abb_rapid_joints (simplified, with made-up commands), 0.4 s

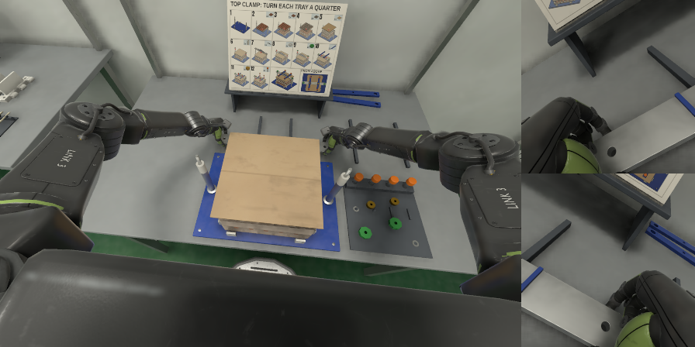R joints 72 26 -120 52 -110 16 -123, 634 -204 745, -1 18 -98, 100 1 -1, 27, tips 16 19 124, 16 76 125, 6 44 71, -9 40 63, -21 40 56. L joints 73 27 -122 53 -112 15 -120, 634 220 745, 0 -17 -99, -100 0 0, 26, tips 16 -19 124, 17 -77 125, 6 -44 71, -10 -40 63, -21 -39 56. Torso joints 461. Base. Camera 92 7 1414, 50 5 -86, 10 -99 0
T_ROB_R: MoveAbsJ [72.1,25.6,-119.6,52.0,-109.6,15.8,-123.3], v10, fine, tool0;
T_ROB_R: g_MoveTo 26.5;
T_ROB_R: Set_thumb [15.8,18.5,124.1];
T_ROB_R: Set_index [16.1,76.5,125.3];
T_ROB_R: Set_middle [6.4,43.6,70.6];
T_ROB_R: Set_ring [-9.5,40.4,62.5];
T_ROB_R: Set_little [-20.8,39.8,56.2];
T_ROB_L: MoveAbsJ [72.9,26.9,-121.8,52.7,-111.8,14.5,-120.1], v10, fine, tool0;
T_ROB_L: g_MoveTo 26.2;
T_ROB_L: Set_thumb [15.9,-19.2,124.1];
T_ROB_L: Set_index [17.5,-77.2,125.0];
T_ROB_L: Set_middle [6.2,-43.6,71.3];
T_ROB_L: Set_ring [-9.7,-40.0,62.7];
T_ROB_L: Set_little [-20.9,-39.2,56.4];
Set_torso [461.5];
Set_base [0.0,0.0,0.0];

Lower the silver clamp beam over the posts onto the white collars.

T_ROB_R: MoveAbsJ [75.8,28.7,-119.1,58.6,-113.4,18.9,-119.7], v80, fine, tool0;
T_ROB_R: g_MoveTo 11.5;
T_ROB_R: Set_thumb [19.6,61.6,107.1];
T_ROB_R: Set_index [21.6,32.3,107.5];
T_ROB_R: Set_middle [6.4,43.6,66.4];
T_ROB_R: Set_ring [-10.4,40.4,58.4];
T_ROB_R: Set_little [-20.8,40.2,53.3];
T_ROB_L: MoveAbsJ [76.5,30.0,-120.8,59.4,-115.8,17.8,-116.8], v80, fine, tool0;
T_ROB_L: g_MoveTo 11.0;
T_ROB_L: Set_thumb [19.6,-62.5,107.1];
T_ROB_L: Set_index [21.5,-34.2,108.0];
T_ROB_L: Set_middle [6.2,-43.7,66.3];
T_ROB_L: Set_ring [-9.7,-40.0,58.8];
T_ROB_L: Set_little [-20.8,-39.4,53.9];
Set_base [0.1,0.1,0.0];
